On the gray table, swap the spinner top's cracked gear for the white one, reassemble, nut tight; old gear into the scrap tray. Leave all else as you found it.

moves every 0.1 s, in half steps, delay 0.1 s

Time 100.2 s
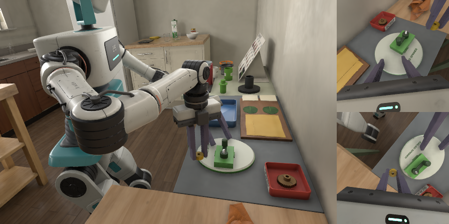C524 R514610391500600500596500529026e468546333 L540622427530573439410500456064e480586531

R557486523498468499500
R567496527498470499500
R568506528500470500500
R561514524501470498500
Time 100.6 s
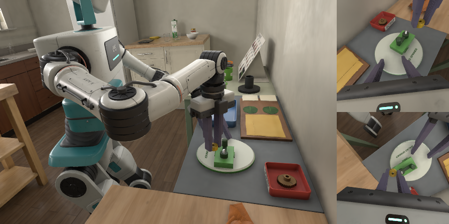C524 R528606397499600499584501555026e477545340 L540622427530573439410500456064e480586531

R541516514500474497500
R519514506500480497500
R506510502501490498500
R502504501
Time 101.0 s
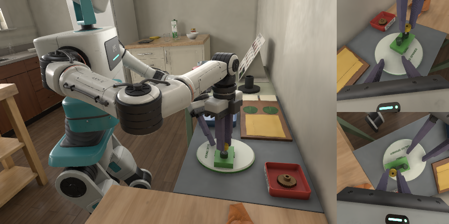C524 R535609400500600499573501569026e483546347 L540622427530573439410500456064e480586531

R500500500500500500500
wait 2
R501502498
R500506500
R500510500
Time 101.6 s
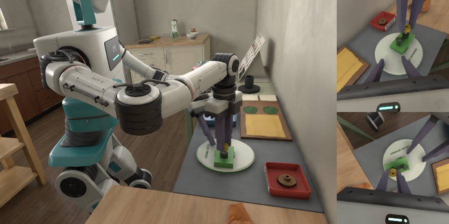C524 R536609400500600500573500569026e483546347 L540622427530573439410500456064e480586531

R500512500
R500512500
R500512500
R500510500
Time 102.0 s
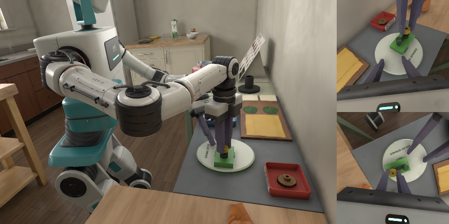C524 R535611400500600500573500569026e483547347 L540622427530573439410500456064e480586531

R503506500
hold
R501504498
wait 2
R501504498500518500500 L500512503
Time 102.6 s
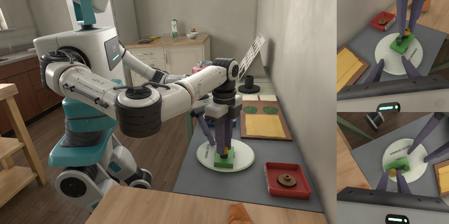C524 R535613400500600500573500569026e483548347 L540622427530573439410500456064e480586531

R503504500500546500500 L499518504
R503504500500574500500 L499522504
R501504498500596500500 L499528504
R501504498500608500500
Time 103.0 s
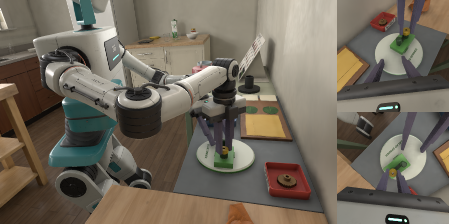C524 R535613400500600500591500542026e483548347 L540622427530573439410500456064e480587531

R501504498500608500500 L499530504
R500504500498608499500
R500504500498610499500e502500501
R500504500500610500500
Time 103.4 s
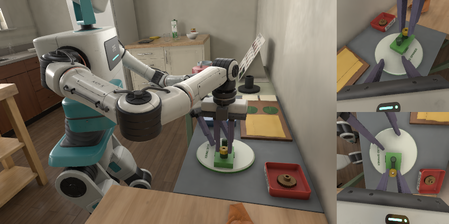C524 R535613400500600500593500462026e483550347 L540622427530572438410500456064e480587531

R500504500500608500500
R500504500500608500500
R500504500500608500500
R500504500500608500500
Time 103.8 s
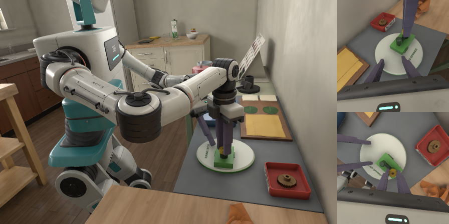C524 R536613400500600500524500403026e482551347 L540622427530572438410500456064e480587531

R500504500500610500500
R500504500499610502500
R500504500499608502500
R500504500500608500500
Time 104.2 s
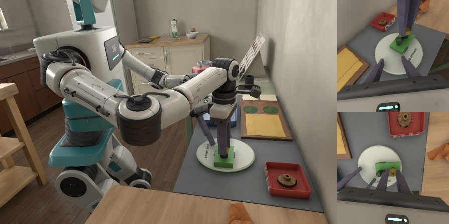C524 R536613400500600500453500412026e482553348 L540622427530572438410500456064e480587531

R500504500500608500500
R502504501499610502500
R502504501499610502500
R502504501500598500500
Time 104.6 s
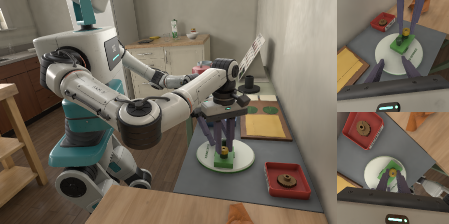C524 R535613400500600500403500476026e482555348 L540622427530572438410500456064e480587531

R502504501500580500510
R502504501500552500500
R502504501500522500500
hold
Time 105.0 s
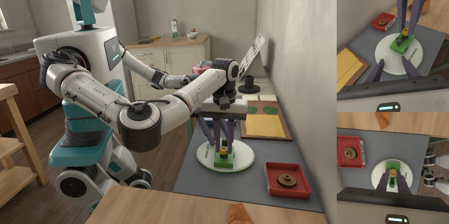C524 R535613400500600500407500536026e482557349 L540622427530572438410500456064e480587531

R502504501500500500500
hold
hold
R501502498500478500500
R501502498500446500500
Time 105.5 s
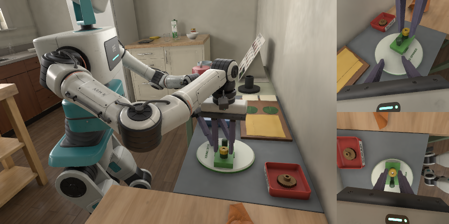C524 R535613400500600500407500537036e482557349 L540622427530572438410500456064e480587531

R503500500500418500500
R503500500502400501500
R503502500502394501500
R503502500500392500500
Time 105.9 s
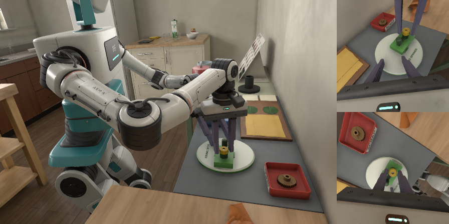C524 R535613400500600500402500481036e482556348 L540622427530572438410500456064e480587531

R503502500500392500500
R501502498499392502500
R503502497502390501500
R503502500502390501500
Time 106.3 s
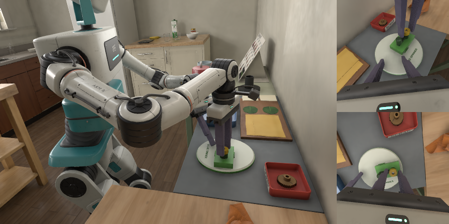C524 R535613400500600499448499415036e482554348 L540622427530572438410500456064e480587531

R501502498500392500500
R503500500500392500500
R503502500502392501500
R503502500502390501500
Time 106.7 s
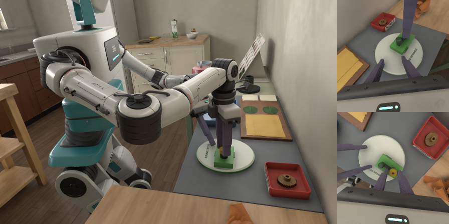C524 R535613400500600499528499404036e482552347 L540622427530572438410500456064e480587531

R501502498500390500500
R501502498499392502500
R503502500500392503500
R503502500502392501500e503488500
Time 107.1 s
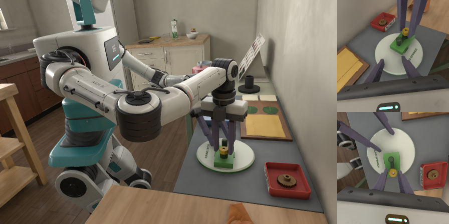C524 R535613400500600499590500457036e483550347 L540622427530572438410500456064e480587531

R501502498502392501500
R501500498500390500500
R501502498500390500500
R503502500502392501500
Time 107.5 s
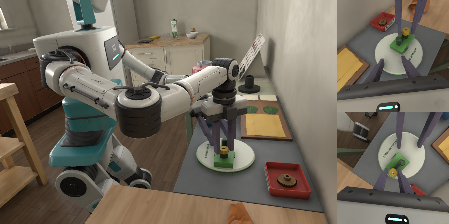C524 R535613400500600499593500538036e483548347 L540622427530572438410500456064e480587531

R503502500500392503500
R503502500499390502500
R502502501500390500500
R500502500502392501500
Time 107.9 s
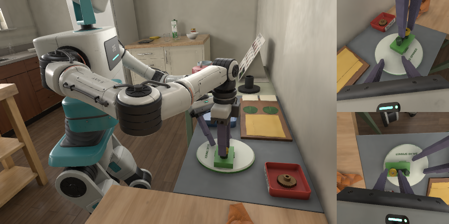C524 R535613400500600499544501590036e483547347 L540622427530572438410500456064e480587531

R501502498502400501500
R501502498500412500500
R501502498500440500500
R503502500499474502500
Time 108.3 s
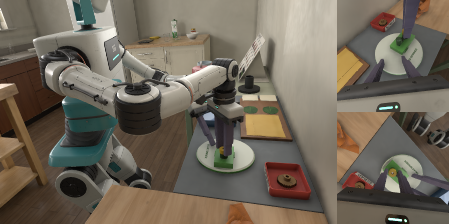C524 R535613400500600500467500594036e483546346 L540622427530572438410500456064e480587531

hold
R503502500500500500500
R501502498500500500464
hold
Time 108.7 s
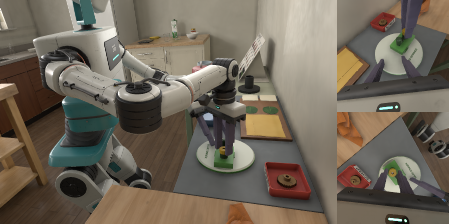C524 R535613400500600499449500586036e483546347 L540622427530572438410500456064e480587531

R503502500
hold
hold
hold
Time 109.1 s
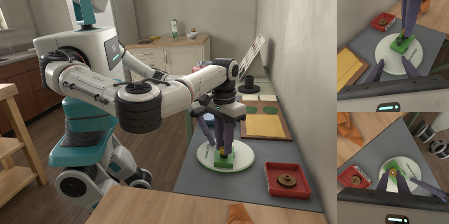C524 R535613400500600499449501586026e483546347 L540622427531572438410500456064e480587531

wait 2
R502502501502534501500
R502502501501570498500
R502502501501592498500
R502502501500604500500
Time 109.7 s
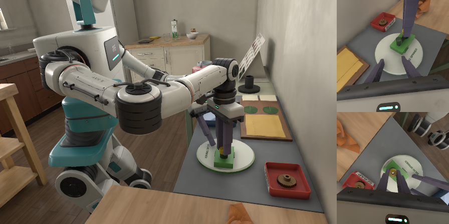C524 R535613400500600499473501596026e483546347 L540622427531572438410500456064e480587531

R502502501500608500500e500500500
R502502501501608498500
R502502501500608500500
R502502501502608501500
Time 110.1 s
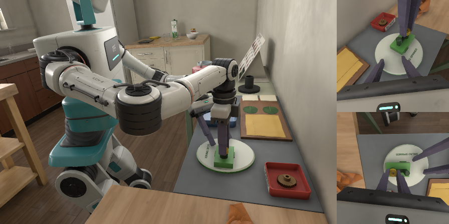C524 R535613400500600499542501591026e483547347 L540622427531572438410500456064e480587531

R502502501501610498500
R502502501501610498500
R502502501501608498500
R502502501500608500500
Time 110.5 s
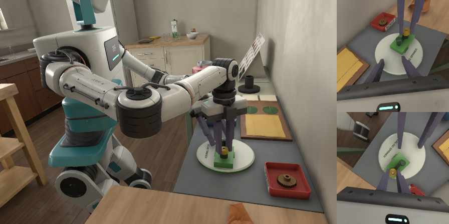C524 R535613400500600499598500519025e483549347 L540622427530572438410500456064e480587531

R502502501500610500500
R501502498500610500500
R500502500500608500500
R500502500500608500500
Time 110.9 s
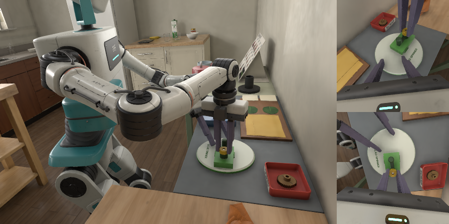C524 R535613400500600499580500440025e483550347 L540622427530572438410500456064e480587531

R500502500500610500500e498502499
R500502500498610499500
R500502500498608499500
R500502500500608500500
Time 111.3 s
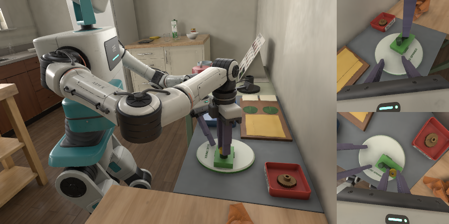C524 R536613400500600500509500400025e482551347 L540622427530572438410500456064e480587531

R500502500500610500500
R502502501500610500500
R502502501500608500500
R502502501500608500500
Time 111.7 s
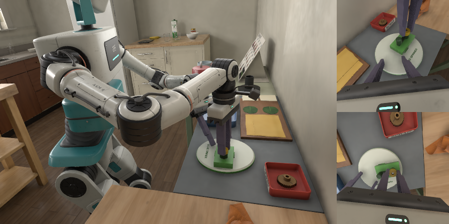C524 R535613400500600499433499426025e482553348 L540622427530572438410500456064e480587531

R502502501500610500500
R502502501500608500500
R502502501501596498500
R503502503501580498511
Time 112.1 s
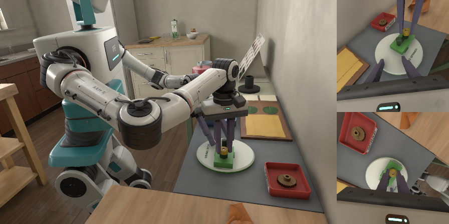C524 R535613400499600499400499500025e482556349 L540622427530572438410500456064e480587531

R503502503500546500500
R503502503500514500500
hold
R503502497500494500500
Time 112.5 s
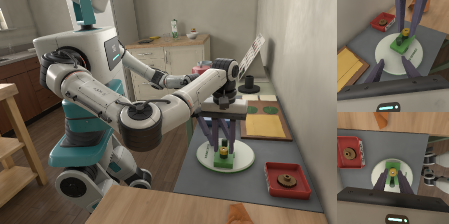C524 R535613400499600500407500537036e482557349 L540622427530572438410500456064e480587531

R503502497500466500500
R501502498500434500500
R501502498500410500500
R503502500502398501500
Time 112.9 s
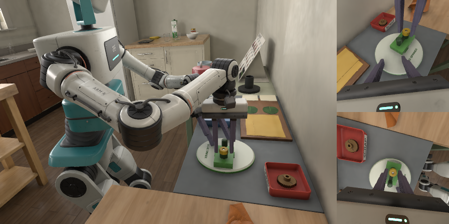C524 R535613400500600499401500512036e482556349 L540622427530572438410500456064e480587531

R503502500502392501500
R501502498500392500500
R501502498500392500500
R503502500502392501500
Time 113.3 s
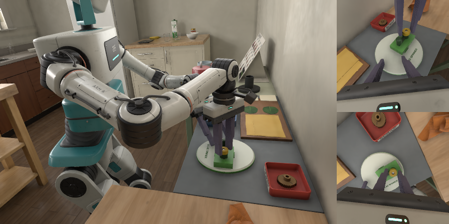C524 R535613400500600499423500436036e482554348 L540622427530572438410500456064e480587531

R503502500502390501500
R501502498500390500500
R501502498500392500500
R501502498500392500500
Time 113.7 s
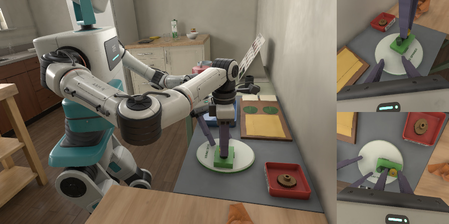C524 R535613400500600500496500400036e482552348 L540622427530572438410500456064e480587531

R503502500502392501500
R503502500500390503500e503488500
R503502500499390502500
R503502500500392500500
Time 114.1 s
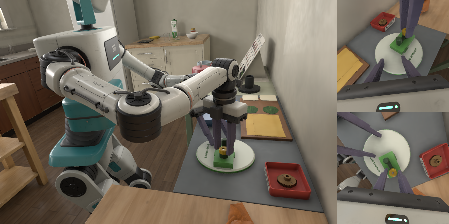C524 R535613400500600499571500430036e483550347 L540622427530572438410500456064e480587531

R500502500502392501500
R501502498502392501500
R503502500502390501500
R503502500500390503500
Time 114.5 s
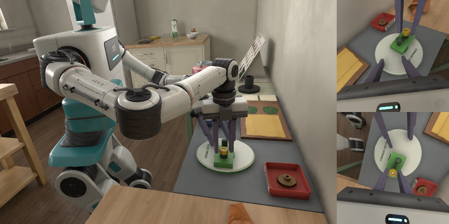C524 R535613400500600500600500505036e483549347 L540622427530572438410500456064e480587531

R501502498500392500500
R501502498500392500500
R503502500500392500500
R503502500500390503500
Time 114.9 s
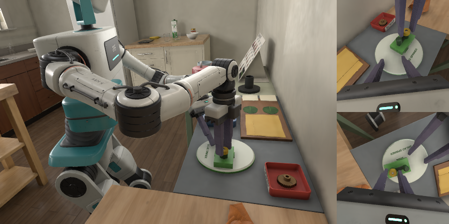C524 R535613400500600500571500570036e483548347 L540622427530572438410500456064e480587531

R501502498500390503500
R502502501502394501500
R503502500500404500500
R501502498500420500500
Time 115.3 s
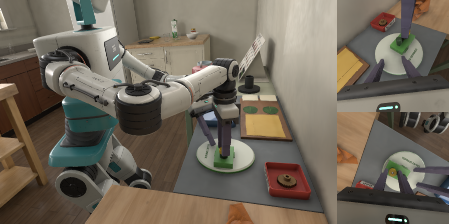C524 R535613400500600500485500599036e483547347 L540622427530572438410500456064e480587531

R501502498500454500500
hold
R503502500500498500500
R503502500500500500464
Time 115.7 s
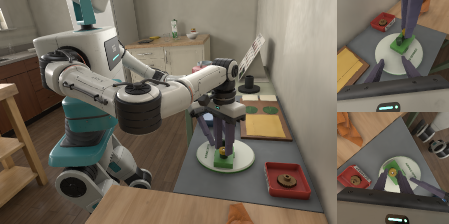C524 R535613400500600500450500586036e483546346 L540622427530572438410500456064e480587531

hold
hold
hold
hold
hold
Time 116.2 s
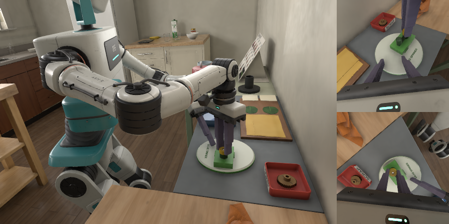C524 R535613400500600499450501586025e483546346 L540622427530572438410500456064e480587531

hold
hold
R500504500502534501500
R500504500500570500500e502498501
R500504500500590500500
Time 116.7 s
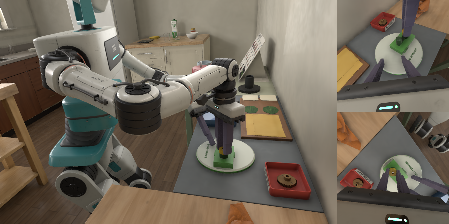C524 R535613400500600499466501594025e483546346 L540622427530572438410500456064e480587531

R500504500500602500500
R502504501500608500500
R502504501500610500500
R502504501500610500500
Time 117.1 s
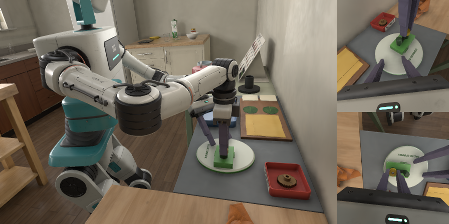C524 R535613400500600499532501595025e483547347 L540622427530572438410500456064e480587531

R500504503500610500500
R500504503500610500500
R500504503500608500500
R503504503501608498500
